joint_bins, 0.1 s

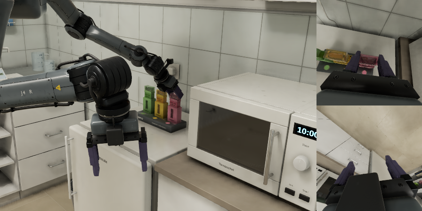R joints -22 -5 24 130 37 -108 40, 252 -389 253, 10 7 -99, -98 16 -9, 94. L joints 30 42 -55 75 -8 -52 -90, 614 400 173, 59 35 -73, 51 -86 0, 51. Torso joints 710. Base. Camera 169 -1051 615, 23 92 -31, 97 -24 2

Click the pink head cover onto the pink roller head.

128 128 128 128 128 128 128 255 128 127 127 126 130 129 128 109 128 128 128 128
